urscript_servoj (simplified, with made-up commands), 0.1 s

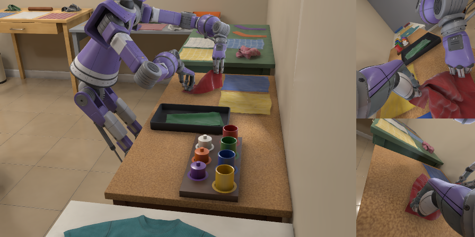R joints 77 39 -85 126 31 -61 40, 372 13 822, 1 1 -100, 63 78 1, 0, tips 13 45 122, 22 48 125, 6 50 125, -12 47 122. L joints 100 32 -78 83 101 -63 -45, 531 27 918, 0 0 -100, -1 100 0, 0, tips 15 -33 126, 22 -47 124, 8 -48 126, -12 -47 122. Torso joints 424. Base. Camera 660 -1805 1541, -16 88 -44, 99 17 -2
right: servoj([1.3495, 0.6763, -1.4787, 2.2036, 0.5352, -1.0720, 0.7027])
right: rq_move(255)
right: set_thumb([0.013, 0.045, 0.122])
right: set_index([0.022, 0.048, 0.125])
right: set_middle([0.006, 0.050, 0.125])
right: set_ring([-0.012, 0.047, 0.122])
left: servoj([1.7454, 0.5593, -1.3636, 1.4536, 1.7686, -1.1053, -0.7939])
left: rq_move(255)
left: set_thumb([0.015, -0.033, 0.126])
left: set_index([0.022, -0.047, 0.124])
left: set_middle([0.008, -0.048, 0.126])
left: set_ring([-0.012, -0.047, 0.122])
set_torso([0.424])
set_base([0.000, 0.000, 0.0000])

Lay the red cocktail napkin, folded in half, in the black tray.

right: servoj([1.3741, 0.6651, -1.4624, 2.2167, 0.5697, -1.1018, 0.7046])
right: set_thumb([0.017, 0.062, 0.114])
right: set_index([0.020, 0.038, 0.120])
right: set_middle([0.005, 0.044, 0.121])
right: set_ring([-0.012, 0.050, 0.122])
left: servoj([1.7444, 0.5453, -1.3619, 1.4319, 1.7730, -1.1116, -0.8113])
left: set_thumb([0.019, -0.069, 0.109])
left: set_index([0.018, -0.030, 0.116])
left: set_middle([0.005, -0.037, 0.120])
left: set_ring([-0.012, -0.048, 0.122])
set_base([0.000, 0.000, 0.0001])
